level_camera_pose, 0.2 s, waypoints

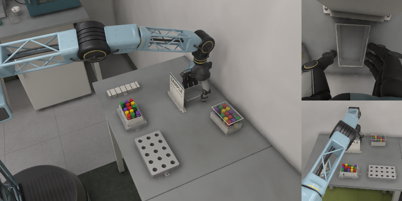R 184 877 994, 0 100 2, -43 -2 90, 89, tips 0 -58 176, 30 54 178, 0 54 178, -30 54 178. Base. Camera 910, -4 68 73, 100 5 0
R546719499500600502457498590089t500500500i500500500m500500500r500500500 B500500500

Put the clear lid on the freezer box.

R546719499500600502457498590080t500504500i500496500m500496500r500496500
